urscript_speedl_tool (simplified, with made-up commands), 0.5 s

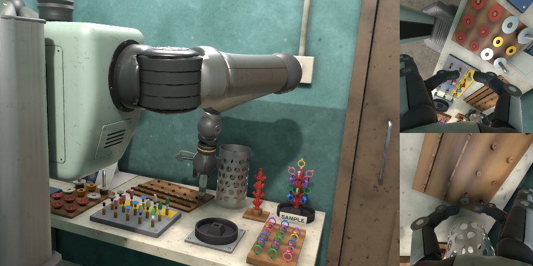R 28 466 1184, -6 99 15, -1 -15 99, 23, tips 0 -21 129, 23 98 133, 0 19 130, -23 103 129. L -311 353 1081, 0 100 -10, -5 10 99, 23, tips 0 21 129, 23 -99 132, 0 -20 130, -23 -102 130. Base. Camera 500, 1 22 98, 100 -5 0

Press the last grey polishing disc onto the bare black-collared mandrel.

right: speedl(in_tool([-0.004, -0.002, 0.024, 0.00, 0.00, 0.02]), a=5)
right: rq_move(209)
right: set_thumb([0.000, 0.000, 0.000])
right: set_index([0.000, 0.000, 0.000])
right: set_middle([0.000, 0.000, 0.000])
right: set_ring([0.000, 0.000, 0.000])
left: speedl(in_tool([0.000, 0.000, 0.000, 0.00, 0.00, 0.00]), a=5)
left: rq_move(208)
left: set_thumb([0.000, 0.000, 0.000])
left: set_index([0.000, 0.000, 0.000])
left: set_middle([0.000, 0.000, 0.000])
left: set_ring([0.000, 0.000, 0.000])
set_base([0.000, 0.000, 0.000])
